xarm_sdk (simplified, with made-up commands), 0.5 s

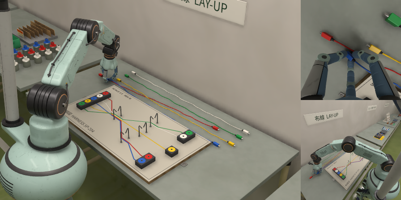R 538 394 3, 1 22 -98, -1 -98 -22, 15, tips 0 -19 146, 11 6 147, -12 7 147. Base. Camera -582 -1177 1044, 57 63 -52, 73 -68 -1
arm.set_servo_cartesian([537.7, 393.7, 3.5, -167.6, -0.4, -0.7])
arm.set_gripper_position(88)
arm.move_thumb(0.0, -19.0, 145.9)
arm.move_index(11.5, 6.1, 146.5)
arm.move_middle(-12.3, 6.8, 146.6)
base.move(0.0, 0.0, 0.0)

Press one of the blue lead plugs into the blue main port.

arm.set_servo_cartesian([537.3, 393.5, 29.1, -167.7, -0.3, -0.7])
arm.set_gripper_position(2)
arm.move_thumb(0.0, -11.0, 143.2)
arm.move_index(-1.7, -0.3, 139.1)
arm.move_middle(1.8, -0.5, 139.2)
base.move(-0.1, -0.3, 0.0)
